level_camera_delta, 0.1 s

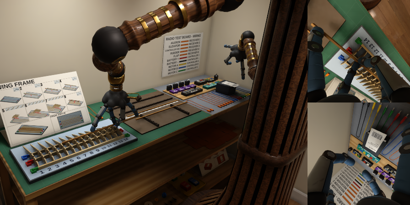R 608 475 1873, -1 77 64, -94 22 -27, 37, tips 0 -29 163, 146 0 157, 0 28 163, -146 0 158. L -156 629 1162, -2 100 3, 67 3 -74, 0, tips 0 10 177, 132 0 169, 0 -8 177, -131 0 169. Base. Camera 1483, 2 40 92, 100 -5 0

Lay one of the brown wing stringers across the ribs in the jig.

R500500500500500500501i500500500m500500500r500500500 L455499455498500499500t500472479i493500505m500540465r508500505 B500500500
